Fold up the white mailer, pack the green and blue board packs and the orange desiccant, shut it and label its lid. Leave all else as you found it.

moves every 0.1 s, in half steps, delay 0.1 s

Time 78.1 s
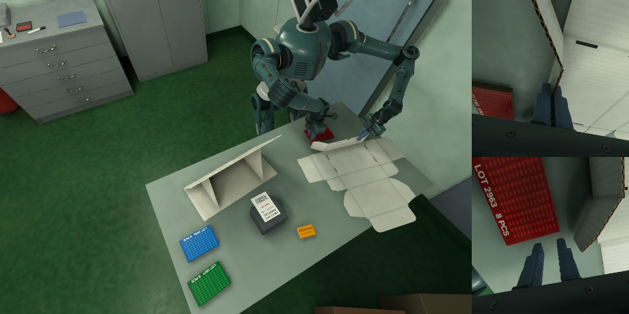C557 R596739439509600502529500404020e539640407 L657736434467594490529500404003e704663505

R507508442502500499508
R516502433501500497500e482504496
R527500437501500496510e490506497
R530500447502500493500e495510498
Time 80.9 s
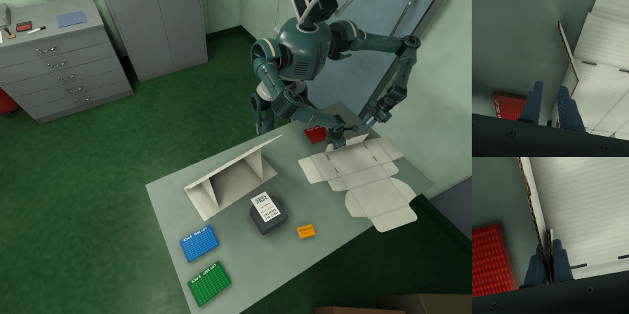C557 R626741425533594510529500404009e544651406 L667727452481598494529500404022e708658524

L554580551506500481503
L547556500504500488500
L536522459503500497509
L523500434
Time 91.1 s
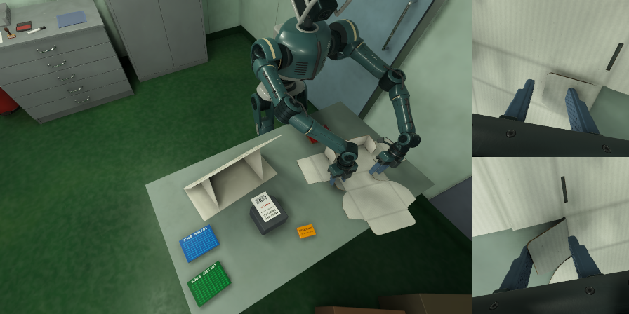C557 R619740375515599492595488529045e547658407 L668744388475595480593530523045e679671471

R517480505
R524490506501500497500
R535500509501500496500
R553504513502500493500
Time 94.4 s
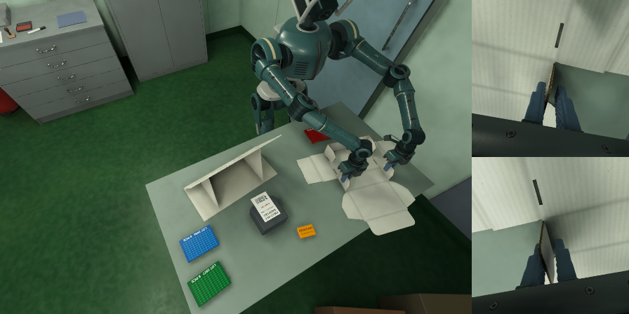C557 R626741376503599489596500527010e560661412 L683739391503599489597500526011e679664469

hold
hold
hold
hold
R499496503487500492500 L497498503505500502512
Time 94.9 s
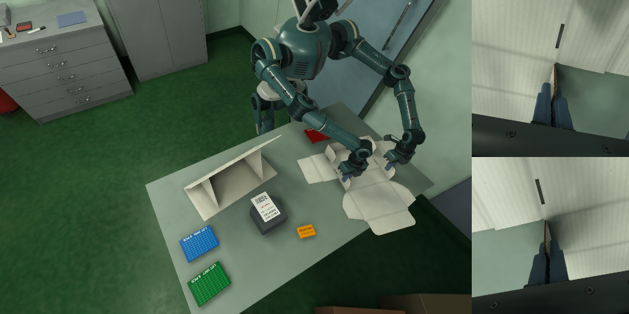C557 R626741376503599489596500527002e560661412 L683739391504599489596500526002e679664469

R498494505473500484500 L496496506510500505500
R493492505465496468500e431444474 L495496510515500505500
R487492507465492455500e425444476 L496496512516500503500
R484494510467490456500e434458483 L496496512511500502500
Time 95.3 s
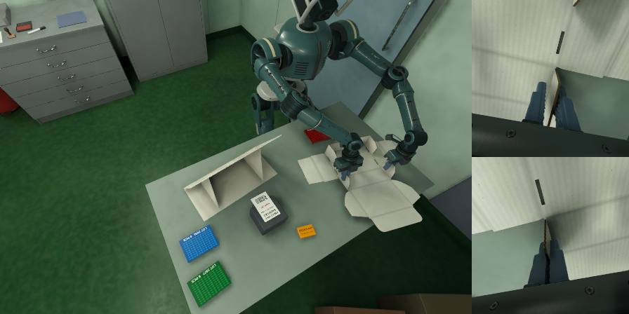C557 R625739377524591467594486530002e548651407 L683739393501600498596500526014e675665466

R488498515468488465500e445488488 L496494512
R493502515468488471500e438532486 L500496513
R496500512472490474500e440556487 L501498510500500500486
R498500505e464540494
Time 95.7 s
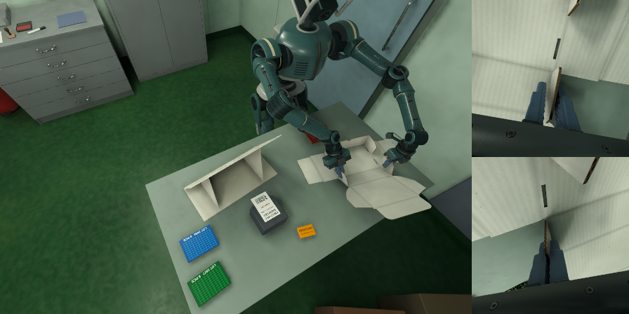C557 R623738380547574453586471541002e535654405 L682738395500600500597500526014e677664468

R499502498494498496500e489516498
L498500501
L496500499
hold
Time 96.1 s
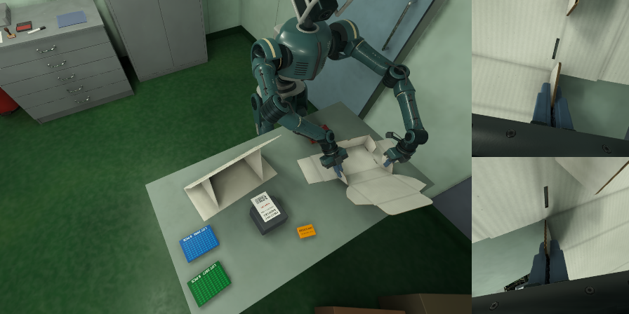C557 R622738381549573452586470542002e533655405 L682738395501600500596499527002e677663468

hold
L496500499501500502500
R501502497498500501512
hold
hold
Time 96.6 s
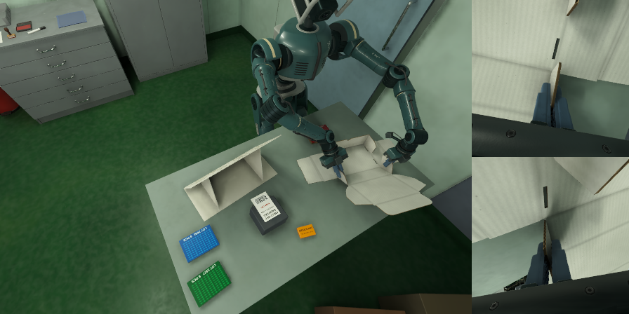C557 R622738381549573452586471543014e533656405 L682737395500600501596500526002e677663467

hold
R502498499502500506500 L502500499495500498500
R501498502514500516500 L501500502486500496500
R502496506525500529500e532470506 L502500506476500494500
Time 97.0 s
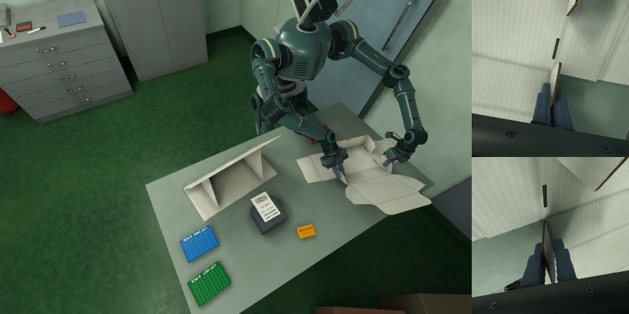C557 R622738381545577455587474542014e536652405 L682737396501600497596500526002e679663470

R504494511531506540500e541496507 L501500508473502495500
R505494520533512545500e556516510 L499500509471502496500
R504496524538514546500e565520515 L501500510466508499500
R501498527546512541500 L505502513456520507500
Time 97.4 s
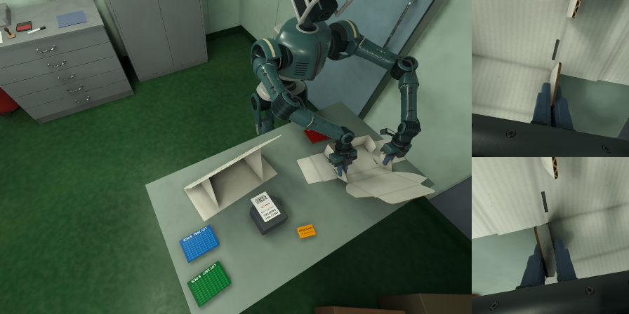C557 R623737383515595474595493531014e547654407 L682737397503597476597503524002e691659481

R500498530551510531500 L505502515451528511500e560512591
R497500529550504520500 L503504516453530510500e547518583
R495502521540500511486 L501504510462524507500
R496502508521500505500 L501502504480512503500
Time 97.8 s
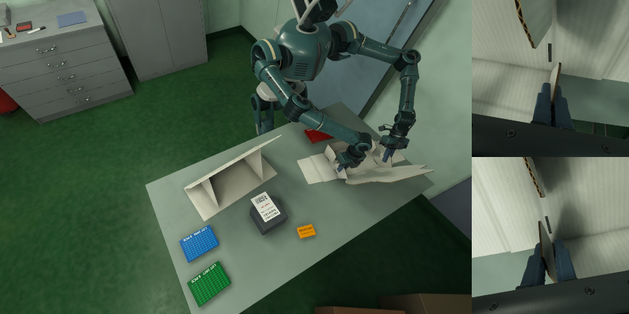C557 R623736389498600508596500527012e557660411 L682737401489584447599514501002e701663498

hold
hold
hold
R503500501
L499502498500500500513
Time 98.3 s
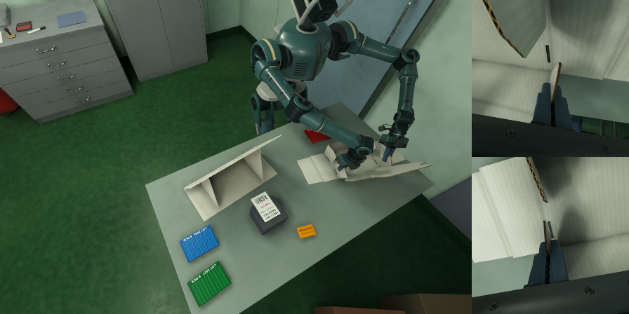C557 R623737389497599511596500526002e558661411 L682737401488583445599514499002e702663499

hold
R501502502493500498500 L496502501508494497500
R499506503479500495500 L493500511519484489500
R496508508464500489500 L488498519524474485500
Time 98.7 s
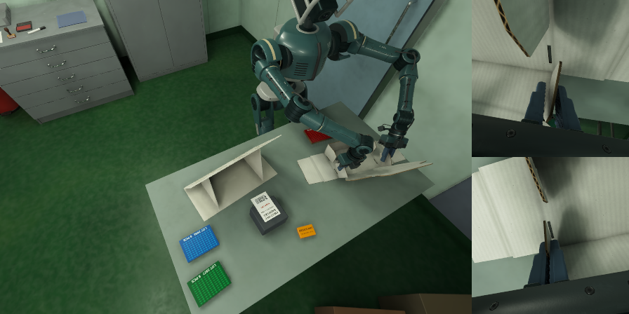C557 R623737390498600505596500527002e556660410 L682738402494587450599510505015e701661496

R494514513450500486500 L486504526520470484500
R495518517446500485500 L487510528512472487500
R495518517448500487500 L489512527506480494500
R498516513462500490500 L486510520501490497507
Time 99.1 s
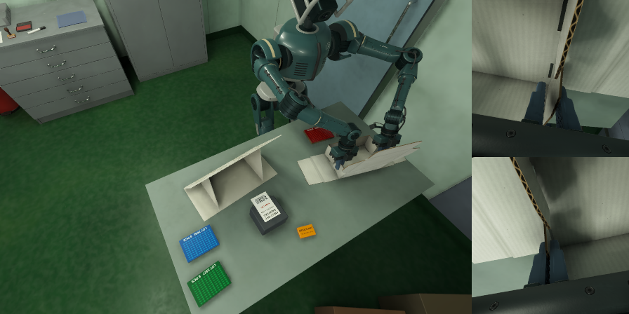C557 R622740393509595469596500526002e551652408 L679739407510591460597500525015e699658493

R500510506482500496500 L475506507495496498500
R500506500 L470488498493498498508
Re500504500 L480456499500500500500e499474498
L496428499507500502504e501456502
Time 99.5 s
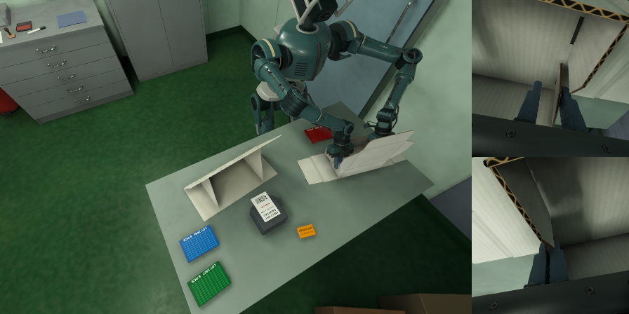C557 R622741394511592461596500526002e552651409 L674736408512590458596500527026e699657493

L501420504512500504500e503458508
L522436507513502506500e505466513
L561464516513502508500
L593490524514502510496
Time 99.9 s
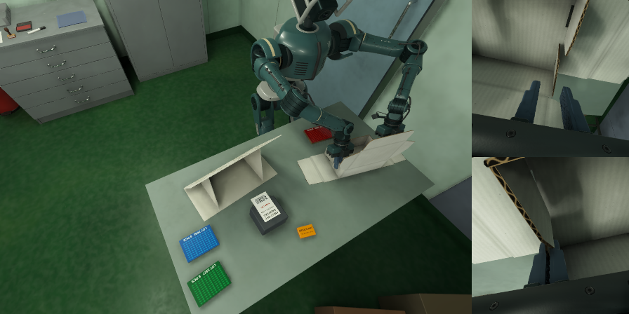C557 R622741394511592461596500527002e552651409 L680722410508594466597501526030e700650496

L605502526514502510500
L602512525513502508500
L600522526513500506500
L598534525511500502500e501514504
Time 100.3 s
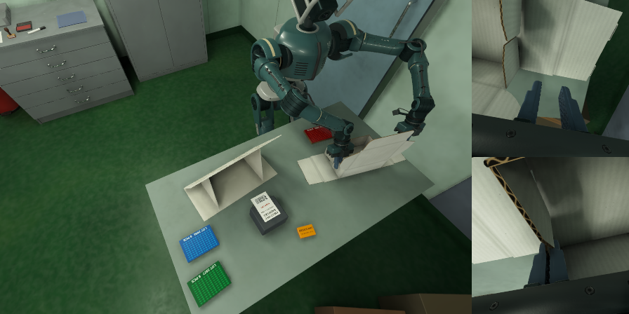C557 R622741394511592461596500527002e552651409 L702724416502597476597505526026e703653502

L596544525509500501500
L589550523509500501500
L580554522508500499500
L560554515506500500500
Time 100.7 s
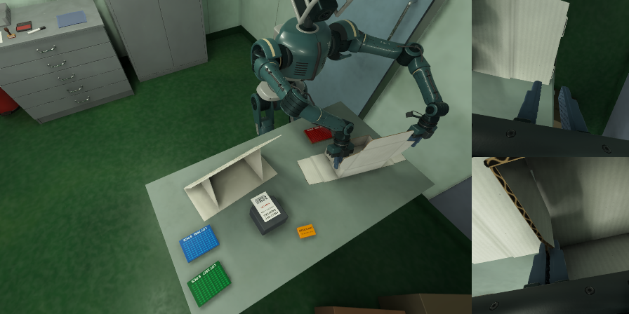C557 R622741394511592461596500527002e552651409 L721735421501598483596504526026e702659500

L532552508
L514546504
L504538499
L500526500
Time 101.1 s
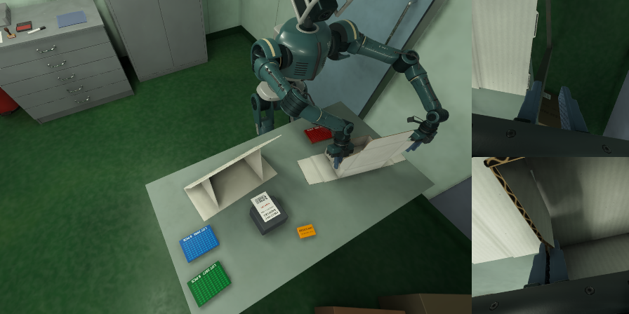C557 R622741394511592461596500527002e552651409 L726745422500599484596504526026e700665497

hold
L500502500
hold
hold
R497502499501500496500 L498500501500498500500
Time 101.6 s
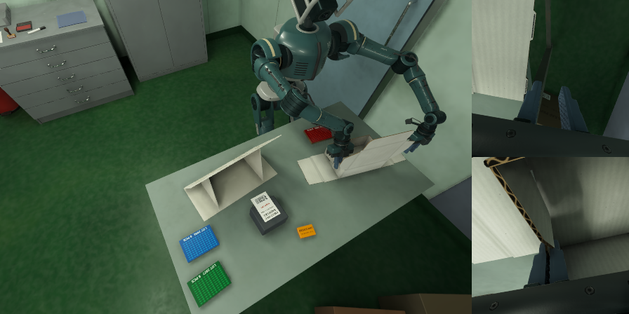C557 R622741394511592461596500527002e552651409 L726746422501599484596504526026e700666497

R497500499503500490500 L494500502
R497498499504500492500 L485500501500498500500
R499498498505500496500 L480496497500498500504
R501496497506500500500 L481488494499500503500e502486499
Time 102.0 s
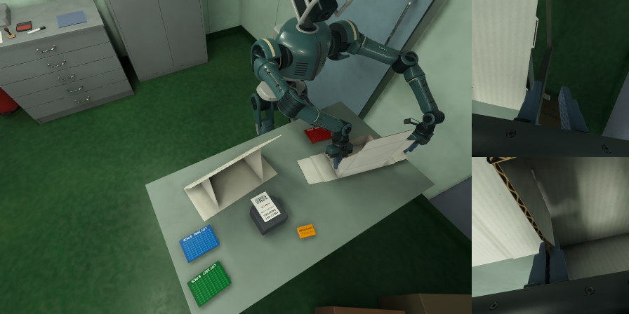C557 R621741394515592464596495527002e549651408 L723746422501599484596504528027e701665498

R501496496507500502500 L485478495498502507515
R504496499505498502500 L483462493496504514500
R510496503505498502500 L478450491494504519516
R510498505503498501500 L471442489493504522500
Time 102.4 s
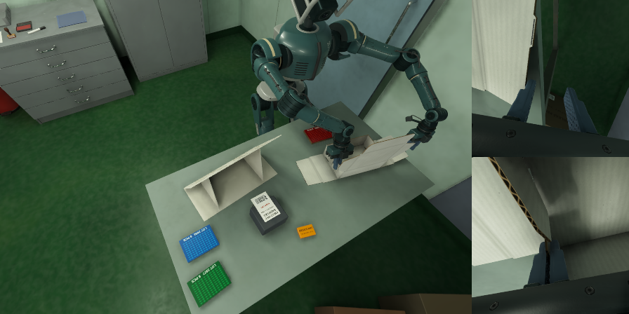C557 R620740393510594467597499525002e550651408 L720738421493598482596512526050e702662500

R510500505500496500500 L462440488493504522516
R508502504498496501500 L452444483494506524500
R507504502498498501500 L442450480494506524516
R505506502496498499500 L438460480495504521500e500490500
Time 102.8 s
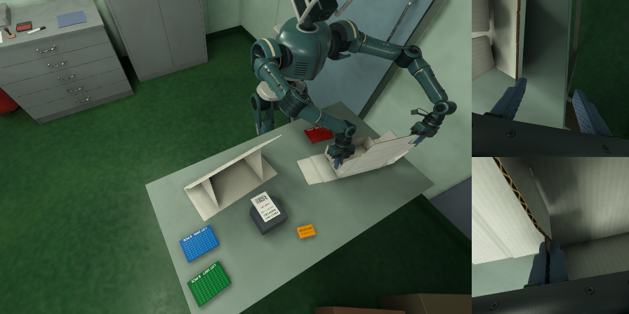C557 R621740393509594467597500526002e551651409 L711727418477595477593528522074e703660501

R501508504493498498500 L435470479496502518514e499492496
R501508504493498498500 L432484477495502517500e498498494
R501508504493498498500 L431494478495504515504e497502492
L431504478498502511500
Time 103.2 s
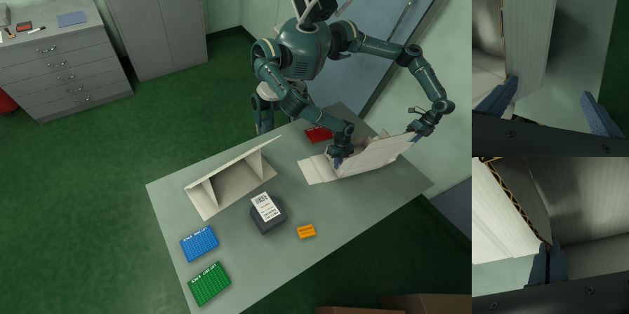C557 R621741394511592461597500526002e552651409 L697722414465590474589540519090e702659500

L431510478
L436514480
L443516484501500496495
L455520486502498489500
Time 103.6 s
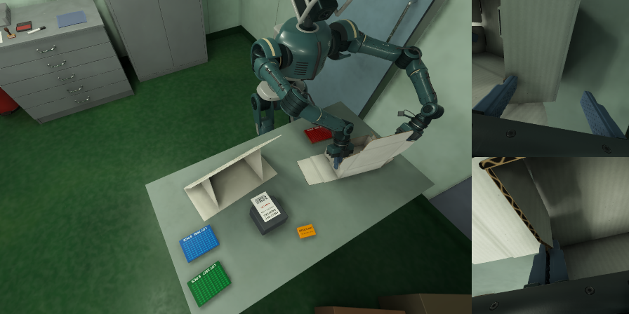C557 R621741394511591461596500526002e552651409 L683724410463589474589542519089e701660497

L464522489506498481493
L472522493508496476500
L475524494508496474494e485478469
L477524495506496476500
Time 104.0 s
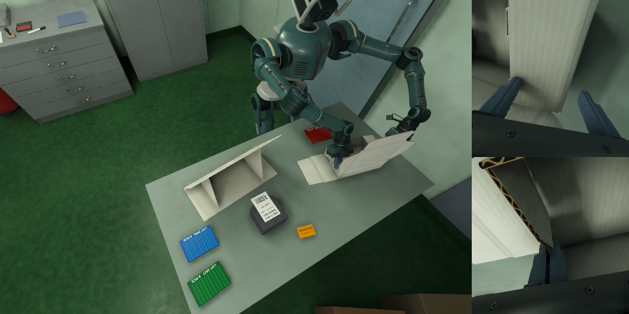C557 R621741394511591461596500526002e552651409 L676729408479595478594526523076e698657492

L482520496503496480488
L489520498495496480500
L498526501486496479494
L503528503479496478500
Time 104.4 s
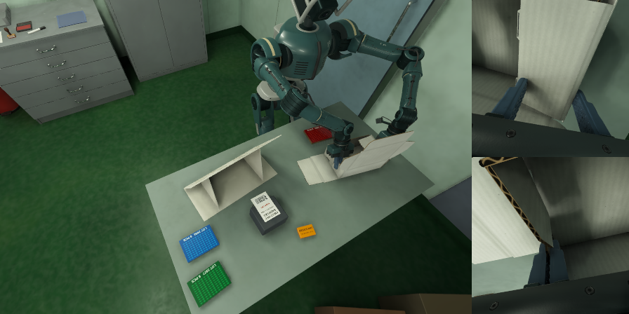C557 R621741394511592461596500526002e552651409 L673733408494596474596512525061e697654490

L507530508479496476490
L512530511479496476500
L515526512478494480485e510504517
R501506502 L515520514476496485500e512508523
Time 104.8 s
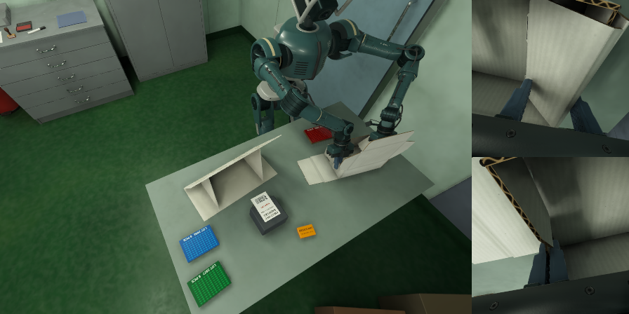C557 R622741394511592461596500527002e552651409 L675738409511590458596501528043e699655492

L515514512475498490485
L512516509485500495500
L510516505495500498494
L510514505
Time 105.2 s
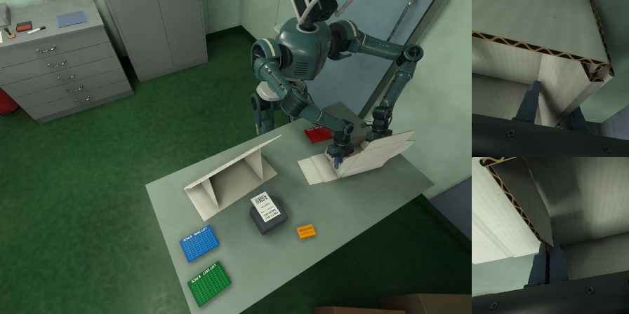C557 R622741394511592461596500527002e552651409 L676741411515584447596500528024e701658497

L511504502500500500486
L509496501
L509492501501498497491
L504492501501500497493
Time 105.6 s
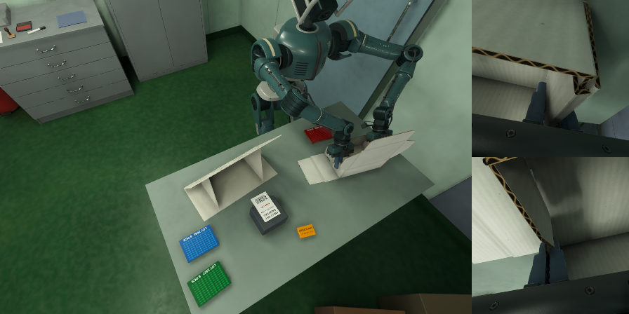C557 R622741394512591461596499527002e552651409 L678741412515584448596500528011e701658498

L502494499500500500495
L500494500500500500495
L500494500501500502495
L499496498
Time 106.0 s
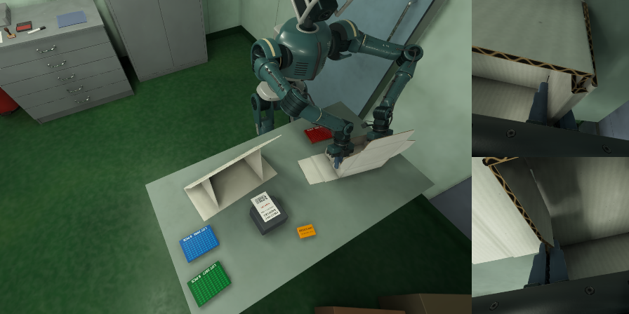C557 R622741394512592462596499527002e552651409 L678740412516584448596499528009e701657497

R497506497499502503500
hold
L498498501499500503500
hold
hold
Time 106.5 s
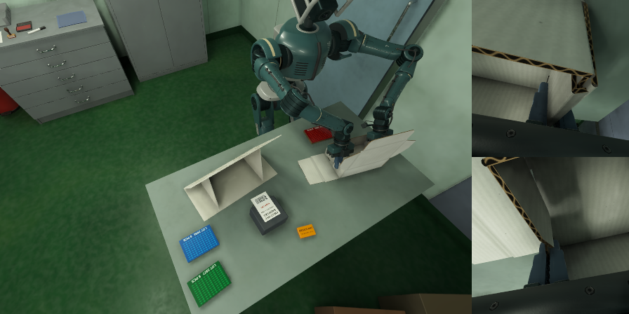C557 R622741394512591461596499527002e552651409 L678740412517584448596499529009e701657497

L499510498499502503504
L499522498
R497506499 L501534502
L501544502
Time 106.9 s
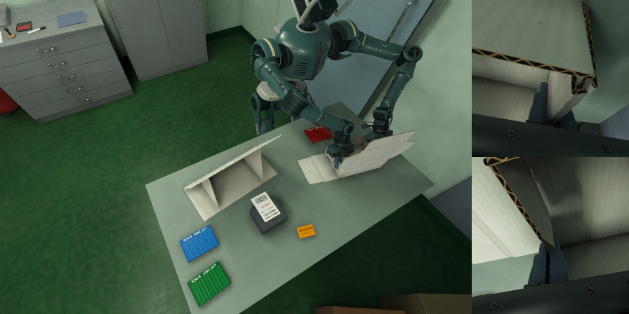C557 R622741394511591461596500527002e552651409 L678741411515583447596500528009e701659497

L501554504
R499506498500500500514 L499556504e493520487
L501558504e494520489
R505502496498500501515 L501556504
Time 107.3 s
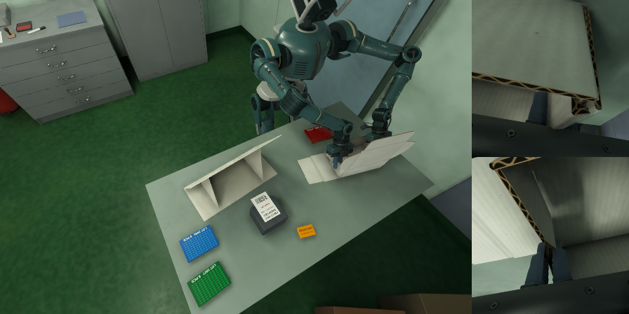C557 R621742395512591461596499527016e552652409 L678744411515584448596500527009e700659496

R519498500494500500500 L501554504500498500504
R530492506491498499504
R522466507498498501500
R509438501507498502504 L501550502
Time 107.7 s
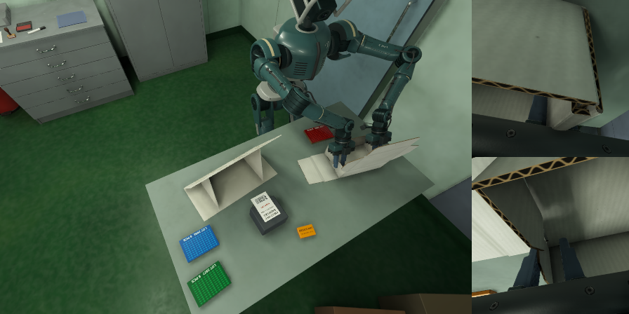C557 R625738396512590457596500528026e555650410 L678744411515584449596500528009e700659495

R501424497511500502500 L501540502
R497430497514500504500 L501526502501500502500
R480458490516500503500e466470493 L501512502503500501500
R460486484520500501496 L503500501503500501500
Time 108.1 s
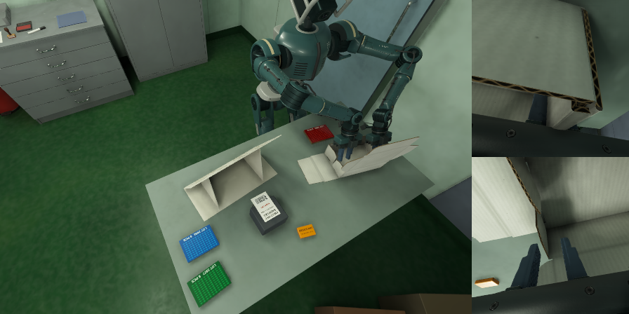C557 R623724395511593466596499528030e549642409 L678744412514585450596500528009e700658496

R452502483520498501500 L514496504
R450506486520498501500 L525496506
R450510486516498503500 L536498511
R450514486513500502500 L545500512
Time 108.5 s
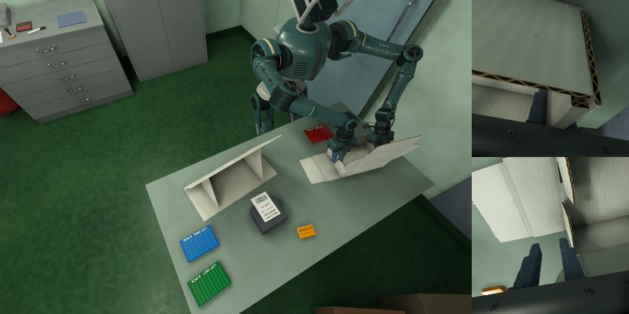C557 R612725392510597479596496529026e537643406 L683744413514586450596500528009e702658498

R452522485511500500500 L550500514
R455526486507500502500 L548498515
R457532488503500503500 L547500513
R459534487503500503500 L547500513
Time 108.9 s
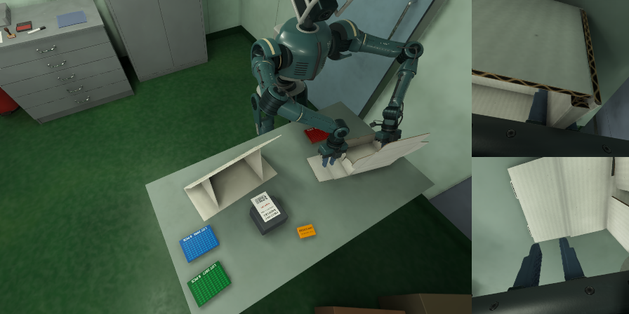C557 R603730389509598485596496529026e529646405 L693743416515586450596500528009e704657504

R459536487 L538500512
R462536488 L529500511e506510521
R476542494501500502500 L517504505
R493548498 L505508502
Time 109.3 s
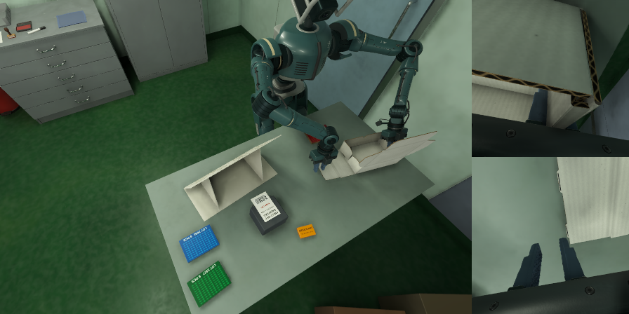C557 R595738387508599486596496529026e524650405 L700744418515586451596500528009e705658508

R502548499
R502540499
R500528500 L500502500
R500518500
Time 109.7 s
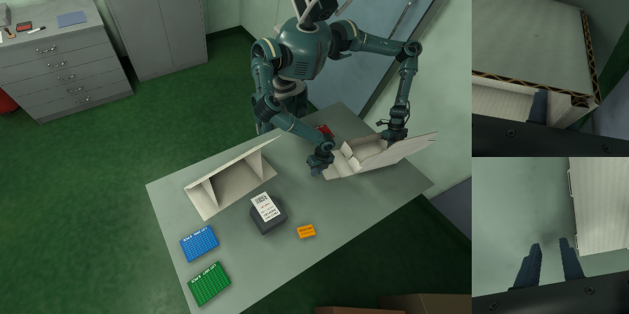C557 R596746387508599487596497529026e527655404 L700744418514586451596500528009e705658508

R500508500
hold
R500500500
hold
L500502500498498501500
R506500500 L502500499498498505500
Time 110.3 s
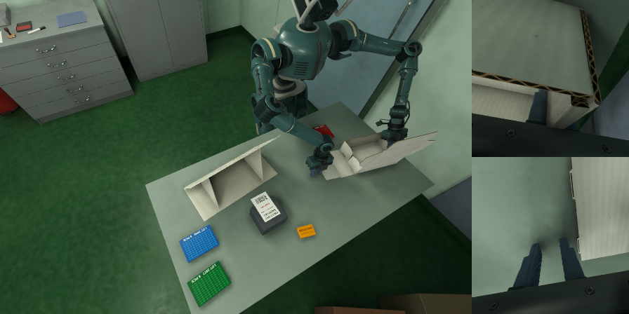C557 R596747387508599486596497529026e527655404 L700744418514586451596500528009e705658508

R515500499 L502496499495500510500
R522500503
R524496506499500498504
R519488506501500496500
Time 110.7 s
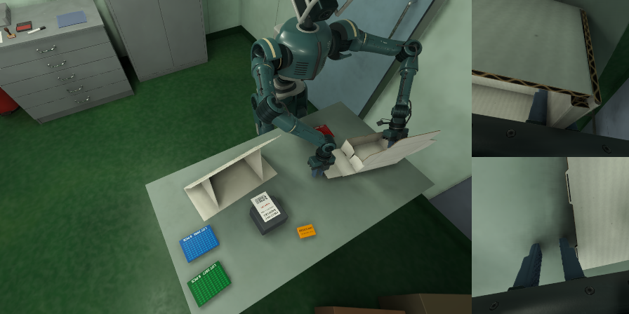C557 R599747387508599486596497529027e530656404 L700744418510586449596505528009e705658509

R517476505501498491512
R517462507504498486500e481476500
R522448509504496482516e475474501 L490496495500500500500
R529442509505496479500 L488496496500500500500
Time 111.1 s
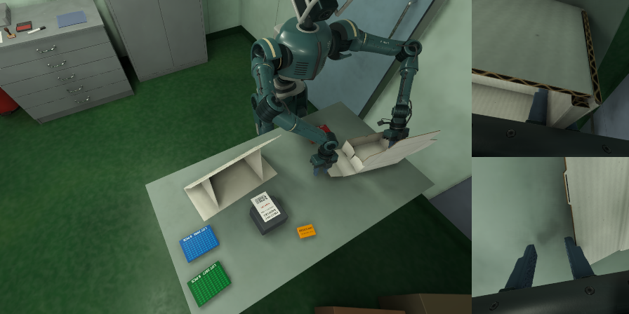C557 R601741388514598488595490529045e527652404 L701744418513586450596502529009e705658509

R538440512507496478516 L488496496498502501500
R548444515507494478500 L492500496497502499500
R557448518506494476516 L495504498
R564458518507496478500 L497504499500500500500
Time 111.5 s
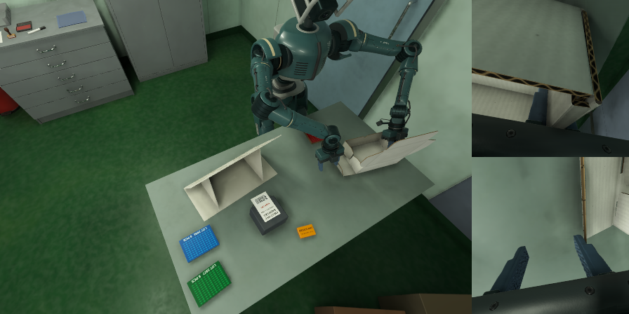C557 R610729390530595493591474531069e524650405 L700744418514586450596500528009e705658509

R566470517506498481514
R568484518505498483500
R571496519504496486503
R571502521503498490500
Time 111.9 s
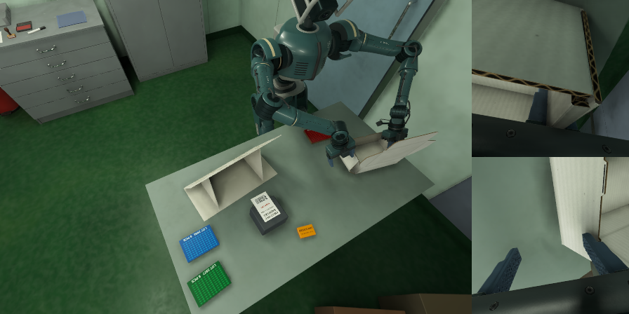C557 R624723394543590497586460531089e530652404 L700744418514586451596500528009e705658508

R571508521502498495500e560508506
R566512519
R557516516497500503495
R543520514496502512500
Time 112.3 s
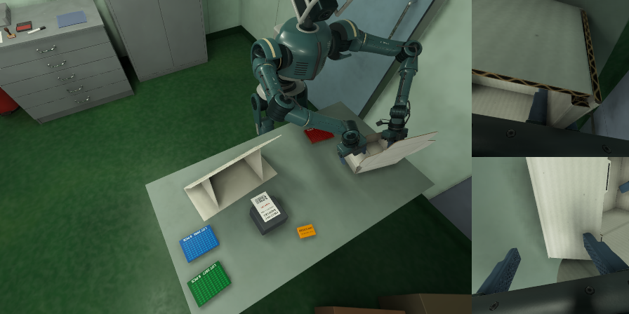C557 R639725398546589499585457532089e543654406 L700744418514586451596500528009e705658508

R534522511494504519497
R529524509494504524500
R524522508492504526493
R522520507494504524500
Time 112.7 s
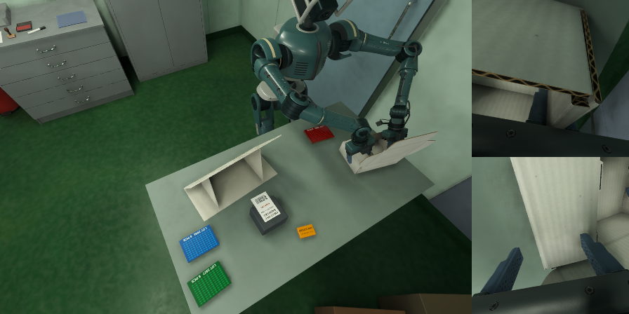C557 R646729401532594494590471531078e559655411 L700744418514586451596500528009e705658508

R519520506492504520488
R512520504483504512500
R505520502474502509494
R497522503469504509500
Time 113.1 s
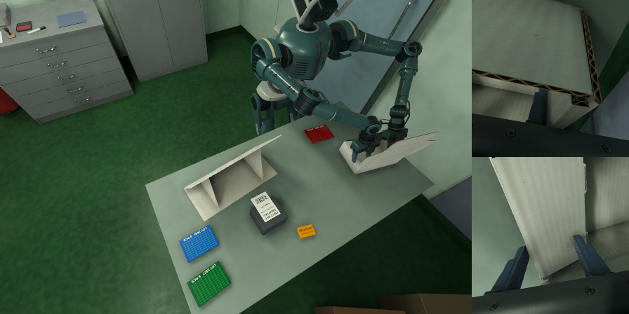C557 R649734402520597484594486530061e568654417 L700744418514586451596500528009e705658508

R492526503469506507490
R488526502469506507500
R484524503470504504485
R484518502472502499500e508510504
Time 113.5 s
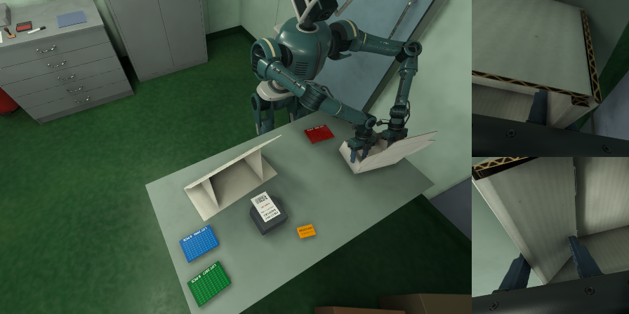C557 R647739403514591461596498529047e574652421 L699744418514586451596500528009e705658508

R486512503475500496490e494516496
R488516502484500497490e495524493
R492520501496502499491e494524496
R491514499e494512494
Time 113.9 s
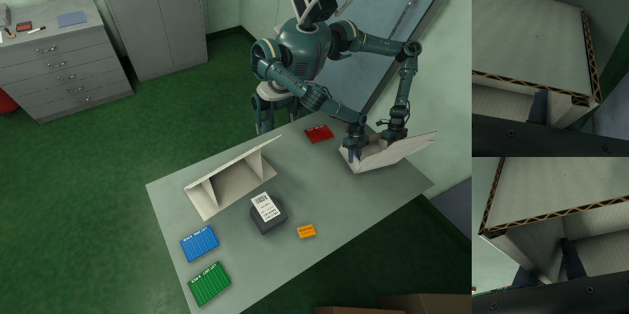C557 R644741403516583447596500528026e573656420 L699744418514586451596500528009e705658508

R489510498503500501490e494502494
R489506498501500504490e495500493
R491502499501500504490
R493500498502500506490
